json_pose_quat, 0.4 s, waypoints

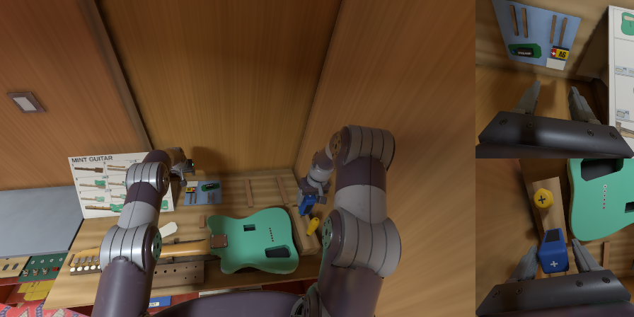R 461 -337 195, 1 0 -100, 0 100 0, 65. L 708 168 146, 42 -2 -91, 3 100 -1, 56. Base. Camera 26 -9 883, 71 -7 -70, -10 -99 0
{"right": {"position": [0.461, -0.337, 0.195], "rotation": [0.004, 0.000, 1.000, -0.002], "gripper": 0.065}, "left": {"position": [0.708, 0.168, 0.146], "rotation": [0.217, 0.015, 0.976, -0.009], "gripper": 0.056}, "base": [0.000, 0.000, 0.000]}

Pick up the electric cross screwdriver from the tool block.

{"right": {"position": [0.461, -0.337, 0.178], "rotation": [0.005, 0.000, 1.000, -0.002]}}
